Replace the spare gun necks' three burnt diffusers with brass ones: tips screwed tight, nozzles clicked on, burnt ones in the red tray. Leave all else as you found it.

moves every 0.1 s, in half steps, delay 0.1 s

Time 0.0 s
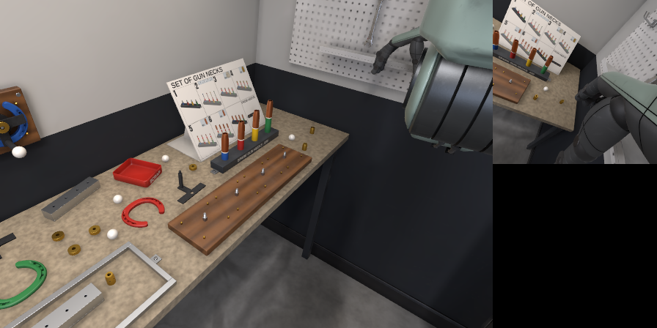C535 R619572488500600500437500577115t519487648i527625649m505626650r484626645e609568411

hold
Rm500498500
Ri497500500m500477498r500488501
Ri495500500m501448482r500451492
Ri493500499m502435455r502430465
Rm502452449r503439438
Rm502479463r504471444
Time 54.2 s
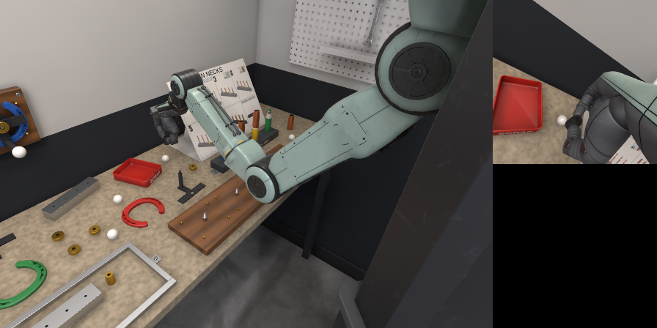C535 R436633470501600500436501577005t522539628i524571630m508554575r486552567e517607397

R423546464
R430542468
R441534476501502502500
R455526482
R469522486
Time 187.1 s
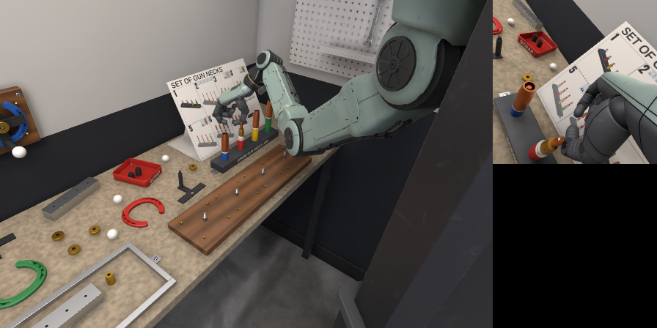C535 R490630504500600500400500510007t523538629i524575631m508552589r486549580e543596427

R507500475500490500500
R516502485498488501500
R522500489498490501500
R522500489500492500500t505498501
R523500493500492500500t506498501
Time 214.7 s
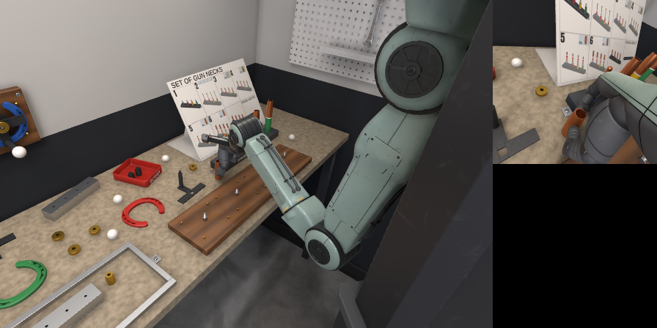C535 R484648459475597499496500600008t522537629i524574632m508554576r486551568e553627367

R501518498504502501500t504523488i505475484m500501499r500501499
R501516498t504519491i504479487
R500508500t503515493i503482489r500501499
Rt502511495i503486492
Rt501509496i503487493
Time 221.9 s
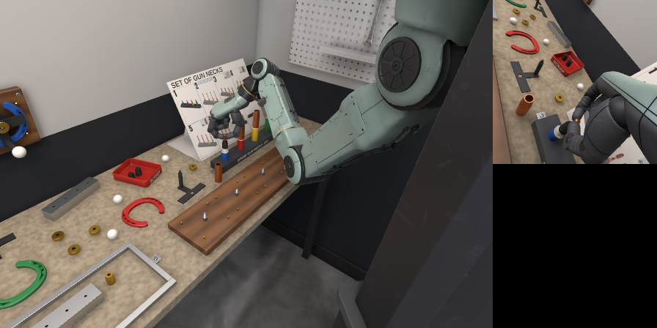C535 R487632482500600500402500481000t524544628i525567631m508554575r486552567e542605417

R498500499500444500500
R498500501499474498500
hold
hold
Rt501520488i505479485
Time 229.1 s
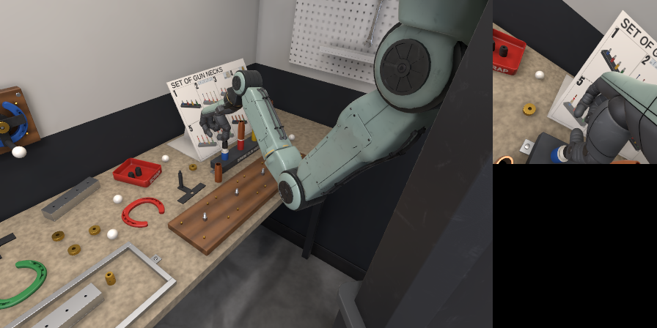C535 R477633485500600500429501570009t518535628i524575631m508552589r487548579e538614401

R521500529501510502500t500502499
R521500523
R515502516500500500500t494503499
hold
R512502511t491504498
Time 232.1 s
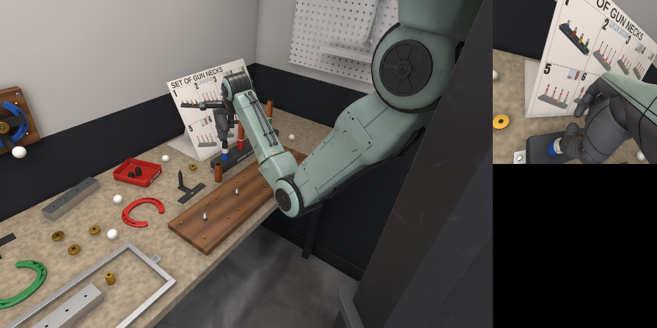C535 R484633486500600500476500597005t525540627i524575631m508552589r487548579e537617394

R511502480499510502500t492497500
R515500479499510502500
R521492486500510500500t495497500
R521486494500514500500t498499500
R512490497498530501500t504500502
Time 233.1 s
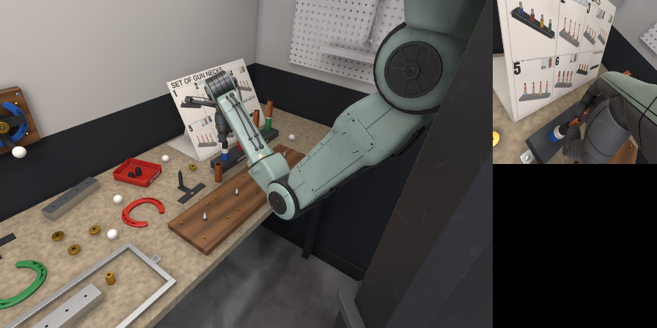C535 R488631481500600500529500596007t522537629i524575631m508552589r487548579e532615393

R499500498499534498500
hold
hold
hold
hold
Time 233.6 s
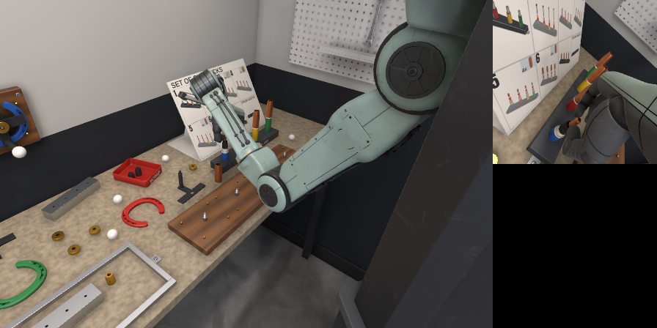C535 R488631481500600500553500585007t522538629i524575631m508552589r487548579e527612395

R501500502i500498500
R501500504t500504500i500495500
hold
Rt500504500i501495500
Rt500503500i501495500
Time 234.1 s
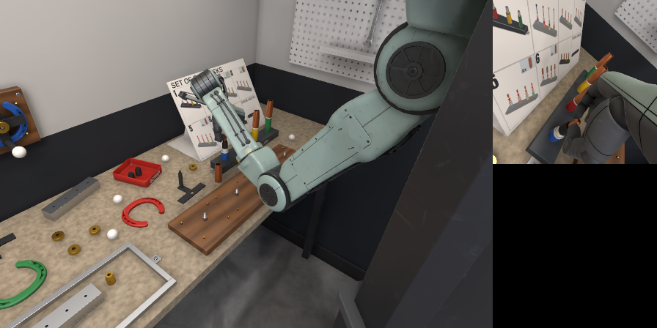C535 R488631481500600500553500585002t522541629i524570631m508552589r487548579e527612396

Rt500498500i501495500
Ri500495500
R502500499t500502498i500498498
Rt501506498i501496497m500500497r500501497
R499500498500494500500t501508497i501494496m500500496r500500496
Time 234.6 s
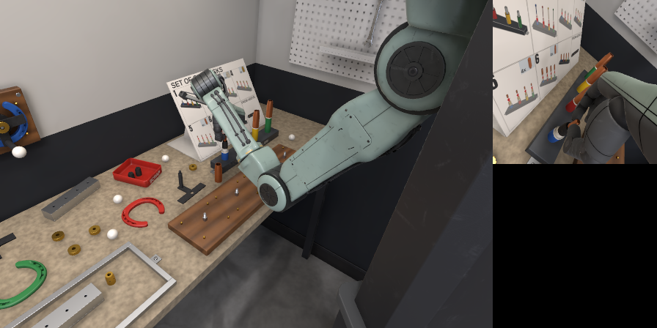C535 R488631481500600500553500585000t522540629i525566631m508552589r487548579e527612396

R500498500500470500500
R501498502500444500500t500507497i501493496m500500496r500500497
R501500502500432500500m500500496r500500497
R501500502501430502500m500500496r500500497
R500500500501430502500t501507498m500500496r500501497
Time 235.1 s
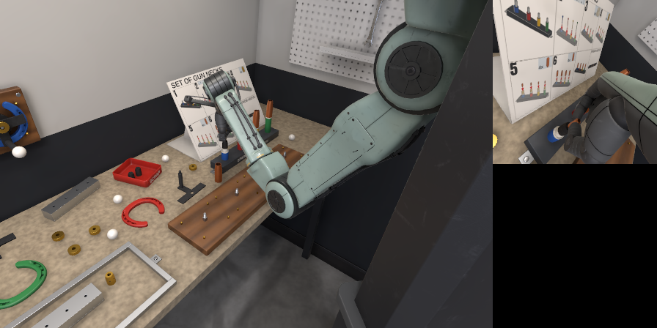C535 R488631482501600500520500598000t522542628i525566630m508553583r487549574e533616393

R500500500501430502500m500500496r500501497
R498500501500430500500
R500500500500430500500m500501497r500501497
R501500502501430502500
R499500502499432502500
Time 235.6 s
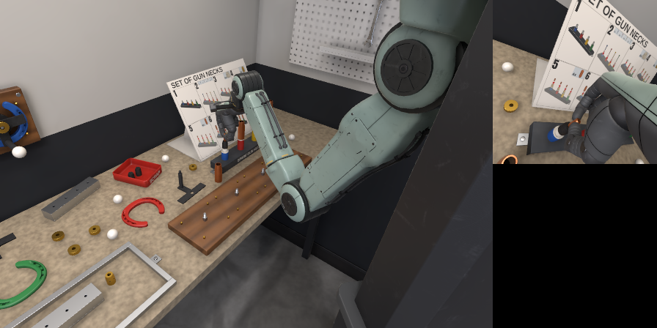C535 R488631482501600500449500586000t522543628i525567631m508553577r487550569e543618394

R498500501498432501500m500501499r500501499
R500500500498430501500
R500500500499430502500
R499500502499434502500
R501496502500460500500
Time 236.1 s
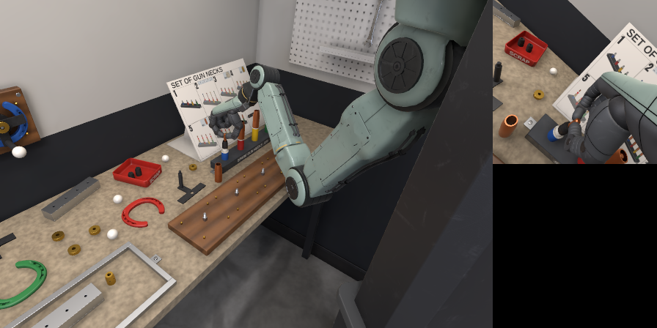C535 R487631482500600500407500537000t522543628i525567631m508554576r487551568e544613406

R502492499500486500500
R500488500
R499484498
R494474495
R486470487498502501500
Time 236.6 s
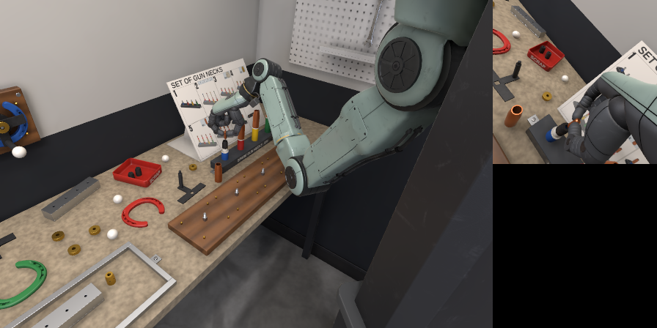C535 R487628482500600500403500525000t522543628i525567631m508554576r487551568e544611408

R477488463498504501500
R474514439500504500500
R473534422500504500500
R475544415500506500500
R477550415500508500500
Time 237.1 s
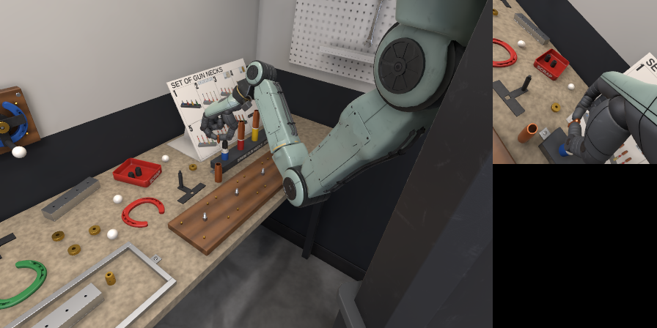C535 R481630468500600500404500529000t522543628i525567631m508554576r487551568e543618395

R474550426498510501500
R467550472498514501500
R463542515500520500500
R478508511500536500500
R499478488500550500500
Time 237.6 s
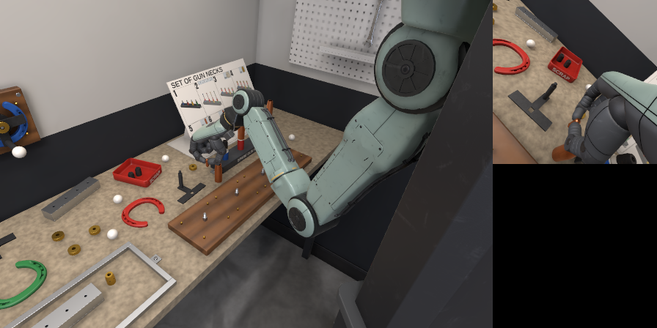C535 R473642458500600500410501544000t522543628i525567631m508554576r487551568e544622384

R496496495500544500500
R481536520500532500500
R475558534500518500500
R475554536
R481540526502502499500
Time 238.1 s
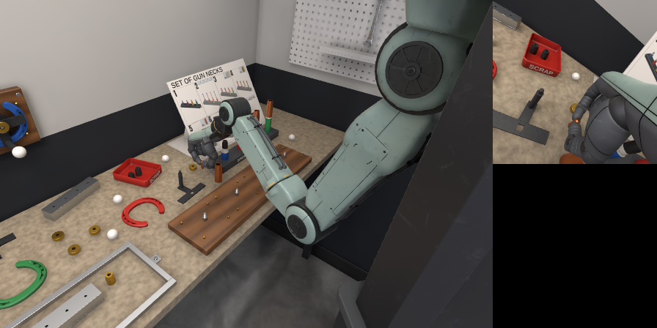C535 R469648461500600499428501569000t522543628i525567631m508554576r487551568e543622382

R488526516
R494514508502500501500
hold
hold
hold
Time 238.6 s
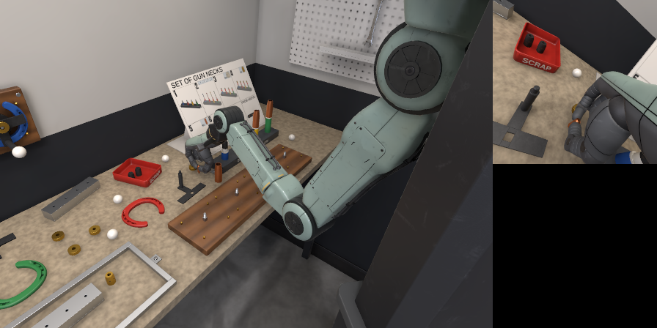C535 R467653465500600500428500570000t522543628i525567631m508554576r487551568e542622383

R500512500507500502500
R500522500512500505500
R499518498
R500510500503500503500
hold
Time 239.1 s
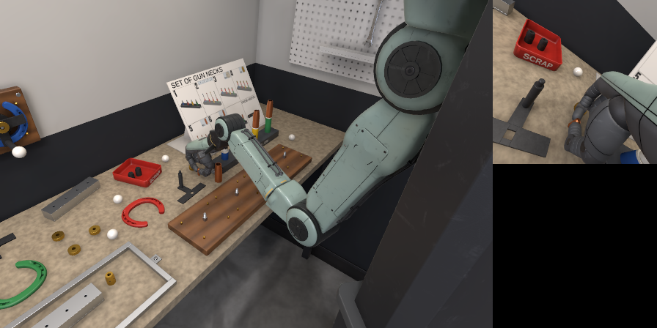C535 R466656465498600505428495569000t522543628i525566631m508554576r487551568e544623379

hold
hold
R500502500499500498500t501503499i501496499
Rt500500501i500499500
Rt500499500i500501500
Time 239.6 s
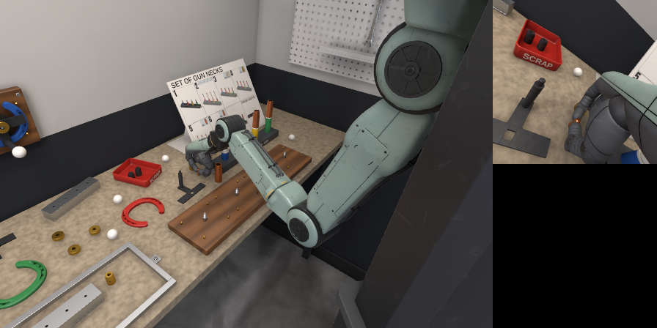C535 R466656465497600506428494569000t522543628i525567631m508554576r487551568e544623379

Rt500499500
Rt500499499i500501499
Ri500501500
Rt500495500i499506500m500500501r500500501
Rt500490501i498512500m500499506r500498505
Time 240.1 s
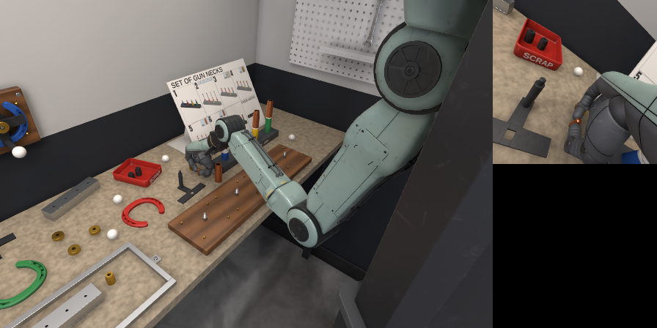C535 R466657465498600505428495569002t522541628i525569630m508554576r487551568e544623379

Rt501492501i499510500m500498509r500497508
Rt500497500i499505500m500498509r500497508
Rm499500507r500499506
Rr500500504
R500488500t500501500m500500503
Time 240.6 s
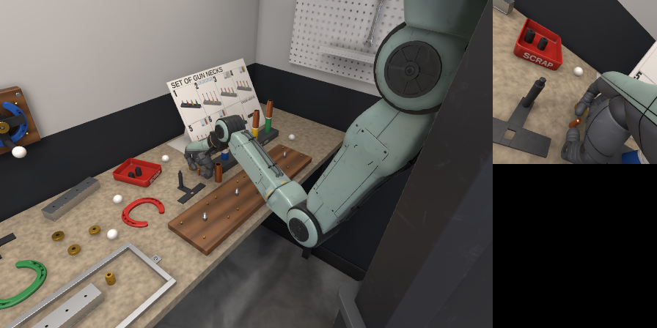C535 R466657465498600505428495569013t522534628i523579630m508553588r487548578e544623379

R500468500
R501446502m500500501r500500501
R502424501498500499500
R506410505495500497500
R511400509
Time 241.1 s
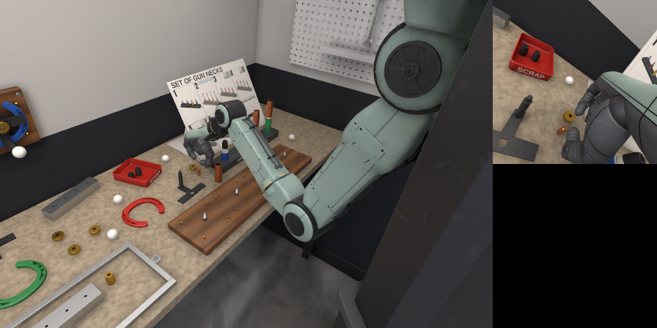C535 R467640465498600504428496569012t522534628i523579630m508552589r487548580e541621384

R522402519496498499500
R538412531496496499500
R557440546498494499500
R576480559497494497500
R576516561497494497500
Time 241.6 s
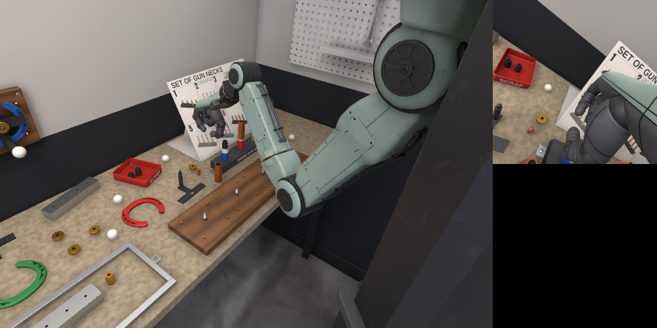C535 R477622474499600502426497567012t522534628i523579630m508552589r487548580e538617395

R563544552498494499500
R539556533498494501500
R510558507498494499500
R494550495
R494536495
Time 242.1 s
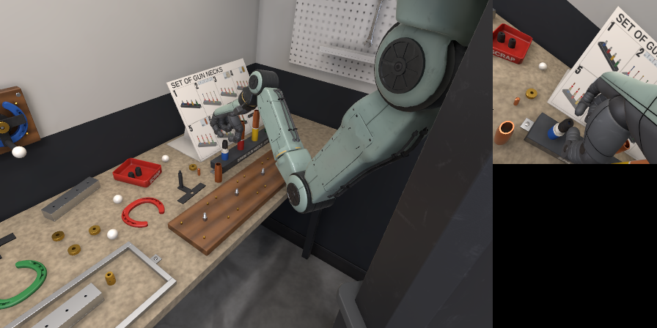C535 R488634483500600499422500563012t522534628i523579630m508552589r487548580e545616398

R497520497
R499508498
hold
hold
Rt500501500i500498500
Rt501504500i501495500
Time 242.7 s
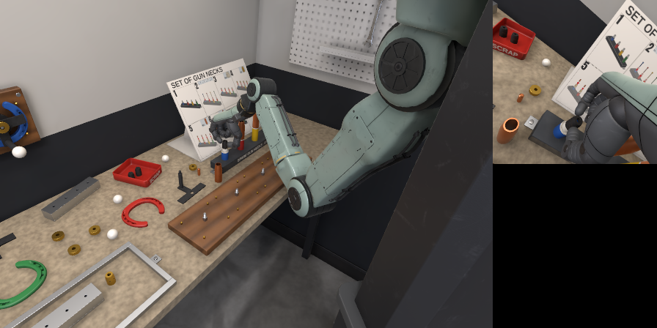C535 R488638482500600500422500563012t522534628i523579630m508552589r487548580e545618396

hold
Rt500504500i500495500
Ri500495500
Rt500497500i500499500
Rt500499499i500498498m500500499r500500499
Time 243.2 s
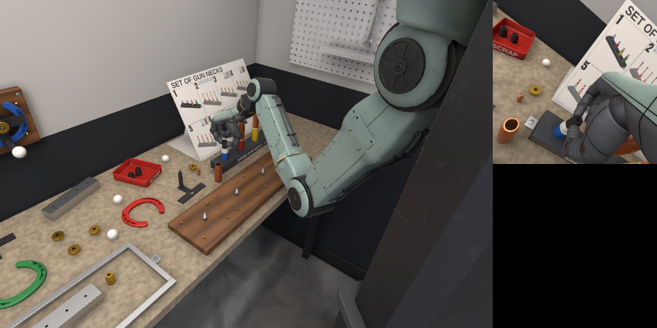C535 R488638482500600500422500563006t522537629i524573631m508552589r487548580e545618396

Rt501502498i501497497m500500496r500500497
R500496500t501505498i501495497r500500496
R498476501i501496499m500500496
R496452501t500505499i501495499m500500496r500500496
R500444500m500500496
